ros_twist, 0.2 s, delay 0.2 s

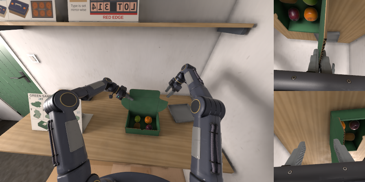R 643 -174 1098, 0 41 -91, -100 0 0, 61. L 581 104 1071, 0 -82 -57, 100 0 0, 3. Base. Camera 53 16 1557, 79 8 -61, 10 -100 0

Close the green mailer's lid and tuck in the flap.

right_twist: {linear: {x: -0.092, y: 0.013, z: -0.113}, angular: {x: 0.40, y: 0.00, z: -0.01}}
right_gripper: {position: 0.061}
left_twist: {linear: {x: 0.000, y: 0.000, z: 0.000}, angular: {x: 0.00, y: 0.00, z: 0.00}}
left_gripper: {position: 0.000}
cmd_vel: {linear: {x: 0.000, y: 0.000}, angular: {z: 0.00}}
